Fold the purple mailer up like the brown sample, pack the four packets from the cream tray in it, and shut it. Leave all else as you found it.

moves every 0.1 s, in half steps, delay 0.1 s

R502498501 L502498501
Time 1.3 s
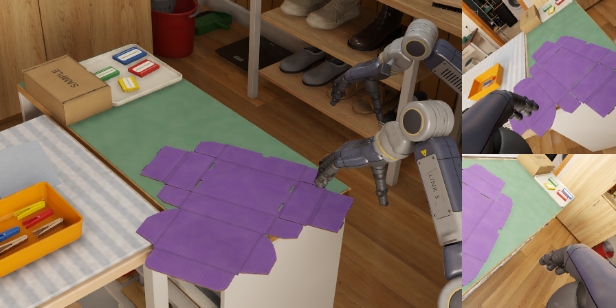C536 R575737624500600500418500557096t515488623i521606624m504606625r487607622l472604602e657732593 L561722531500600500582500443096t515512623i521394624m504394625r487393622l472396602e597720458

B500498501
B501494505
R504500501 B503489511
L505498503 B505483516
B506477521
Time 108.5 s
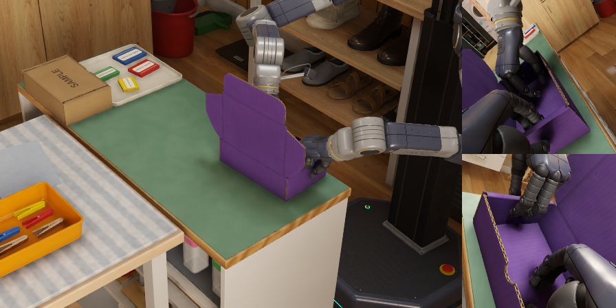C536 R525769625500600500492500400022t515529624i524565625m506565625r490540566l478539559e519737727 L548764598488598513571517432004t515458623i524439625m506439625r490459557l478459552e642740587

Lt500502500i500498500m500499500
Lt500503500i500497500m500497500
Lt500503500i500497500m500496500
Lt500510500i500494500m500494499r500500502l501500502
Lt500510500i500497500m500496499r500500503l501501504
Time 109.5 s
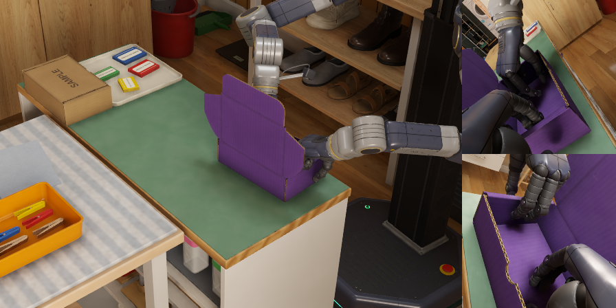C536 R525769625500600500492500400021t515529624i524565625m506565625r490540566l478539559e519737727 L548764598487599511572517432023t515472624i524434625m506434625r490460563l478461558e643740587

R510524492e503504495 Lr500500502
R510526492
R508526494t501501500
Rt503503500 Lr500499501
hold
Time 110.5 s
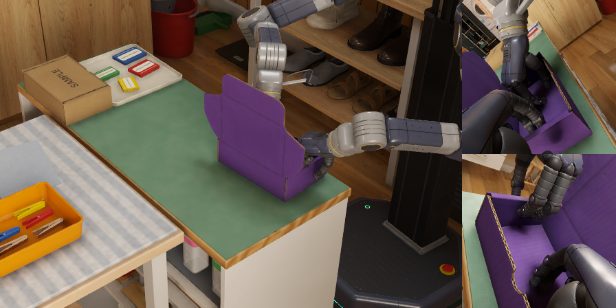C536 R526771623500600501492501400024t512525624i524564625m506565625r490540566l478539559e519737724 L548760598488599511572516433023t515472624i524434625m506434625r490460566l478461559e642739586

Rt508509500 L509436490514488508500
Rt508509499 L510456484524486512500t500502500i500498500m500498500e526508503
Rt509510499 L511466482527484515500
L510472478527484517500t500502500i500498500m500498500
Rt509511499 L510476478527484517500
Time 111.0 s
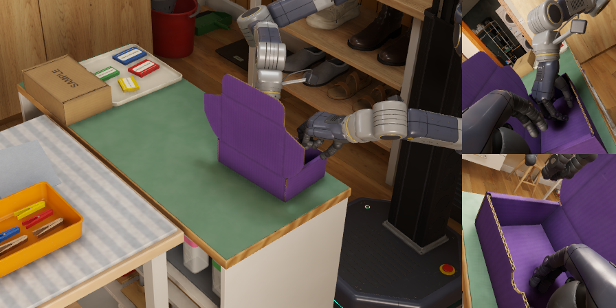C536 R526771623500600501492501400024t513526625i524564626m506565625r490540566l478539559e519737724 L550745595477594525577534446027t515474624i524432625m506432625r490460566l478461559e646737585

Rt510511498 L510480478529484516500t500502500i500498500m500498500
Rt510512498i499501499 L510482476529484516500
L508484475528482518500t500503500i500498500m500498500
Rt510512497 L506486477527482517500i500498500
Rt510512497 L506488479527484517500t501503500i500498500m500498500e514530524
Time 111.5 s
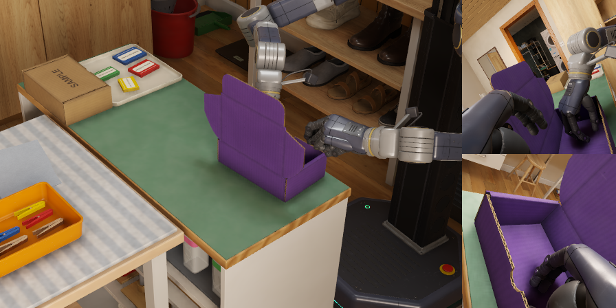C536 R526771623500600501492501400023t514527625i523565625m506565625r490540566l478539559e519737724 L552739590457579543576558471033t514477624i524429625m506429625r490460566l478461559e651747591

Rt510513497i501499500 L503488480528484518500i500498500
L500488484525486515500t500503500i500496500m500496500
Rt510513497 L496486484520488511500i500497500
L493486486514490508500t500505500i500495500m500495500
Rt510514497 L491484485513494507500
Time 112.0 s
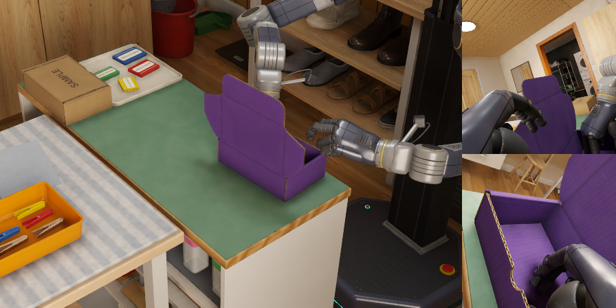C536 R526771624500600501492501400023t514527625i524564625m506565625r490540566l478539559e519737724 L551734585440561552570572496041t515481624i524425625m506425625r490460566l478461559e653754598

Ri500500501 L488484482511494507500t500506500i500495500m500495500
L486484482509494506500
L486484482509494506500t500506500i500495500m500494500
Ri500503501 L486484482511494507500i500496500
Rt500501500i501506502 L488484484511494507500t500506500i500494500m500494500
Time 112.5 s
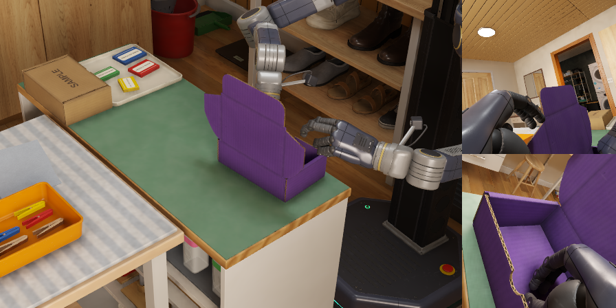C536 R526772622500600499492499400005t524540622i523559624m506563624r490540566l478539559e519738725 L547729580433551554564576508057t515489624i524418625m506417625r490460566l478461559e650755598

Rt498497500i501508502m501503502 L489484487509494504500
Rt496495501i502509502 L487488486509494504500t500506500i500494500m500495500
Rt495493502i502510503m501503503 L489488487511494507500
Rt494492502i502511503m501503503 L490492489511494507500t500505500i500495500m500495500
Rt493490502i502511503m501504503 L492494492511492507500e499506504
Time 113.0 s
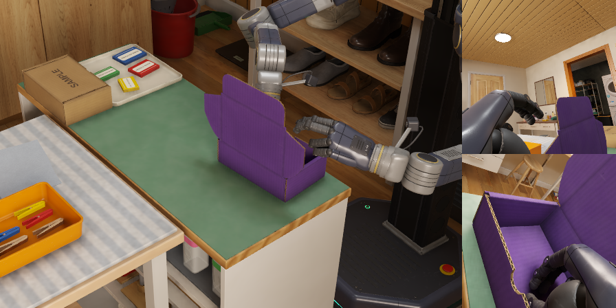C536 R526772622500600498491498400009t521538622i523560624m506563624r490540566l478539559e519738725 L544725576428542555560578518070t515496624i524411625m506411625r490460566l478461559e647755598

Rt493489502i502512503 L490496499507494506500t500503500i500497500m500496500
Rt493489503 L485498511502496507500
Rt494489503i502511503m500505503 L467498531498496508500t500500501i500501500m500500501
Rt495489502i502510502 L444500558492498508500t500499500i500501500m500501500
L438500562487498509500t501495500m500502500
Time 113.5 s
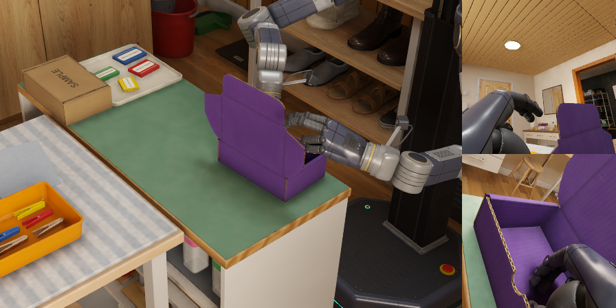C536 R526771622500600498491498400018t515532624i524566626m506565626r490540566l478539559e519738725 L537724580423536553553581523076t515499624i524408625m507407625r490460566l478461559e645758601

Rt497490501m500504501 L455500546482498512500t501487500i499505500m500505499r500500499l500500499
Ri501504501 L476500527477498517500t500498500i500501500m500501500r499500500l500500501e484508512
Ri500501500 L493500513474498520500t500491500i500507500m500506500r500500499l500500499e489508512
Ri500499500 L503500505474498522500t500503500i500502500m500502501r500500501l501500501e488510513
Rt500496501i500499500 L505502505473500524500t500502500i500503500m500502500
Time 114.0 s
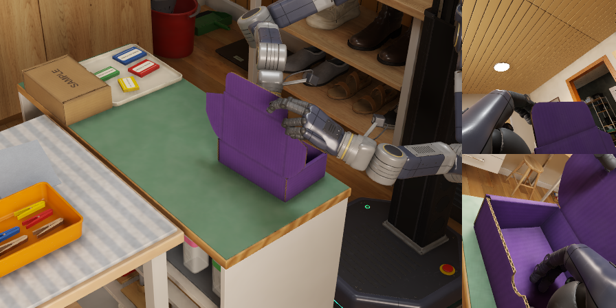C536 R527771622500600498491498400028t513526624i525571627m506566626r490540566l478539559e519738725 L529724589417534544540591506062t515490624i524413625m506412625r490460565l478461559e639761605

Ri500497500m501502501 L501502504478500519500t499504500
Rt501497501i499496499m501501500 L499502502i501501500
Rt501498501i499495499 Lt495503500
Ri499494499
Rt502499501i499495499 Lt494502499
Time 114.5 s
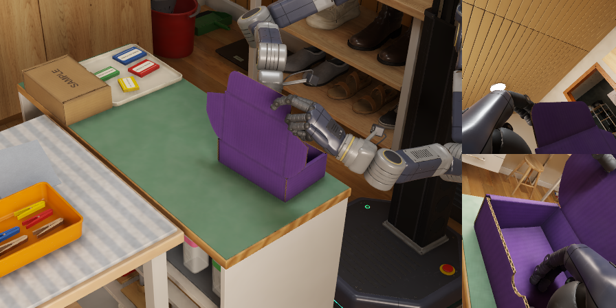C536 R527771622500600499492499400026t513526624i524567626m507567626r490540566l478539559e519737725 L530724590413530540530595495065t519493625i523413625m506413625r490460566l479461560e637763607

Rt502499502i500498500m500499500 L501502502492500506500t496497500i500502500m500502500r500500499
Rt503499502 L504502507481500516500t497490500i500505500m500505500r500500497l500500498
Rt503500501m499498500 L508504508473500524500t497482499i500509500m500508499l500500497
L508504510471502525500t497476498i500512500m500510499r500500497
Rt504499501 L506506510471502525500t496474496i500513499m500509498r500500497l501500497
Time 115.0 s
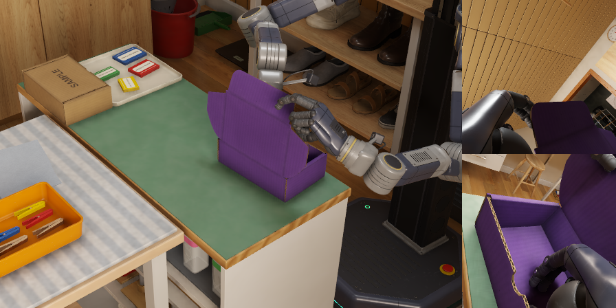C536 R527771623500600500492500400022t513528625i524564626m506566626r490540566l478539559e519737724 L531724592410523537517596479049t522483625i522417625m506421624r490460563l479461557e635764609

Rt504499501 L506510508469502525500t494484497i500512499m500506499r500500497e492496498
L504512507469502525500t494494499i501508500m500502500e491494494
Rt504499501 L505512505467502522500t494507501i501503500m500497501r500500501l500500501
L505514505468504521500t494514502i501500501m500496502r500500502l500500503
Rt505499500 L503516505468504521500t494517502i501499500m500496501
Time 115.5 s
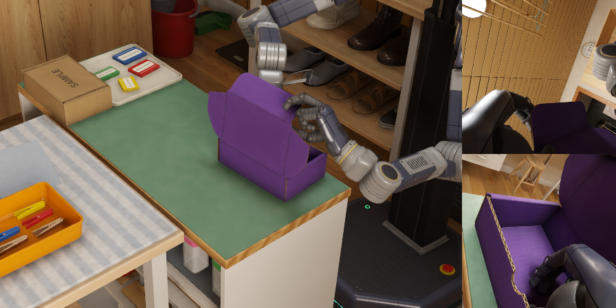C536 R526771623500600500492500400021t514529625i524564626m506565626r490540566l478539559e519737724 L533725593407514533498589455030t520469622i522423625m506425624r490460562l479461556e633763609

L501518504466502518500i502502501m500500501r500500502l500500503
L499522504465500516500t492515502i502503500r500500502
L498528501468498512500t494506502i502500500m499500500r500500503
Ri500501500 L496536499476496506500t496494500i501505499m500504499r500500501l500500499
Rt506500501 L495530497485498502500t499482495i500511498m500509497r500499498l500500497
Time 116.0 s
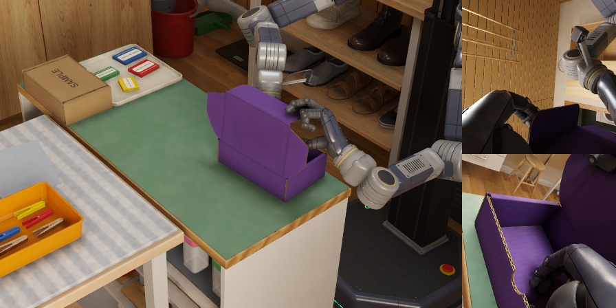C536 R526771623500600500492500400022t514528624i524564626m506565626r490540566l478539559e519737724 L534730594405509530485572432038t518474624i522420626m506423625r491460565l479461559e631761607

L496518499492500500500t500477492i500516497m500513496r500500497l501500497
Rm500499500 L514506487t500486495i500513498m500507498r500500497l501499497
Rt506500500 L547502461t498520505i501503501m500497503r500500502l500500502e524494486
Rt505500500m501499499 L562500446502498494500m500493504e534492482
L538500464502498492500i501500501m500494502l500500503
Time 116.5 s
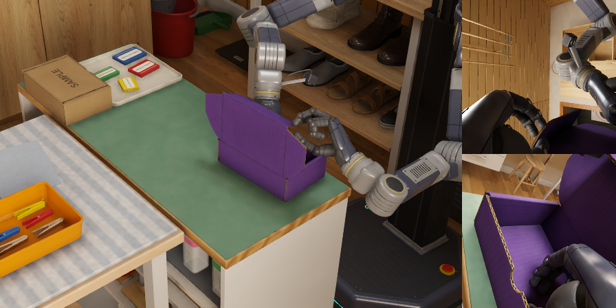C536 R526771623500600500492500400021t515528624i524565625m506564625r490540566l478539559e519737724 L540732589405511529486568428021t516465622i523427625m506430625r491460564l479461557e633761605

Li501500500r499500502l500500502
Rm500501500 Lm500500499
R499500502500500500500 L499500502i500499500
Rt505502500
Rt500501500
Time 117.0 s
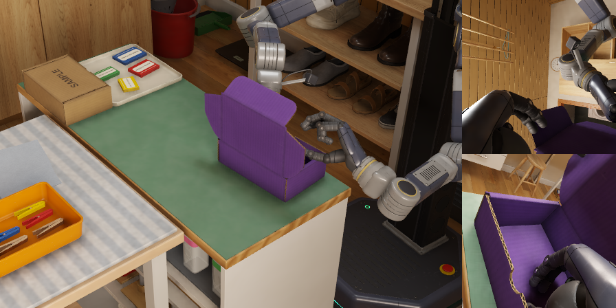C536 R526771623500600501492501400021t519528624i524565625m507565625r490540566l478539559e519737724 L543733586405513528489569429037t515479625i524427626m506427625r490460566l479461560e636760604

Rt497500500
Rt496500500
Rt496500500
R503510503t497500500 L508500492502498492500
R507524504t497500500 L522498481505496483500
